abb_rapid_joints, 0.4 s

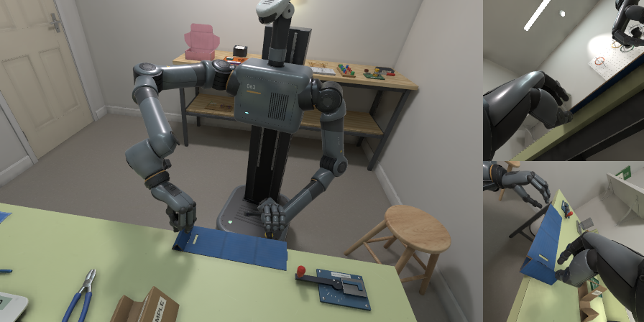R joints 81 58 -83 90 122 -35 -62, 661 -76 59, 32 11 -94, 3 99 13, 3, tips 17 32 124, 25 61 125, 6 43 75, -13 40 67. L joints 0 23 -39 81 -121 -77 132, 526 153 -1, 95 30 0, 0 1 -100, 22, tips 17 -27 123, 25 -66 125, 6 -66 124, -14 -67 121. Torso joints 510. Base. Camera 1011 192 606, -77 -24 -59, -34 94 6
T_ROB_R: MoveAbsJ [81.3,58.1,-83.2,89.9,121.8,-35.4,-62.2], vmax, fine, tool0;
T_ROB_R: g_MoveTo 3.1;
T_ROB_R: Set_thumb [16.9,32.4,123.6];
T_ROB_R: Set_index [24.7,60.7,125.1];
T_ROB_R: Set_middle [5.6,43.4,75.2];
T_ROB_R: Set_ring [-13.1,40.3,66.5];
T_ROB_L: MoveAbsJ [0.0,23.2,-39.4,81.0,-120.9,-77.0,132.1], vmax, fine, tool0;
T_ROB_L: g_MoveTo 22.4;
T_ROB_L: Set_thumb [17.0,-27.4,123.5];
T_ROB_L: Set_index [25.3,-66.4,124.6];
T_ROB_L: Set_middle [5.6,-66.2,124.5];
T_ROB_L: Set_ring [-14.4,-67.1,121.1];
Set_torso [509.9];
Set_base [0.0,0.0,0.0];

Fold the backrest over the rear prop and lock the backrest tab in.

T_ROB_R: MoveAbsJ [81.3,58.0,-83.6,90.1,121.2,-34.9,-61.6], vmax, fine, tool0;
T_ROB_R: g_MoveTo 2.7;
T_ROB_R: Set_thumb [16.2,32.4,123.6];
T_ROB_R: Set_index [24.5,60.7,125.1];
T_ROB_R: Set_middle [5.6,43.4,75.3];
T_ROB_R: Set_ring [-13.2,40.3,66.7];
T_ROB_L: MoveAbsJ [0.2,23.0,-39.3,80.7,-120.6,-76.6,132.0], vmax, fine, tool0;
T_ROB_L: g_MoveTo 22.8;
T_ROB_L: Set_thumb [16.9,-27.4,123.5];
T_ROB_L: Set_index [25.1,-65.9,124.6];
T_ROB_L: Set_middle [5.6,-66.6,124.6];
T_ROB_L: Set_ring [-14.5,-67.8,121.1];
Set_base [0.2,0.0,0.0];
